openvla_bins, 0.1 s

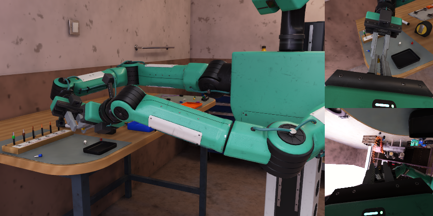R -248 58 918, 46 56 -69, 72 22 66, 22. L -225 49 896, -69 29 66, 72 22 66, 9. Camera 1179, 0 -98 -19

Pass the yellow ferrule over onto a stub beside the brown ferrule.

128 128 128 128 128 128 1 128 128 128 128 128 128 15
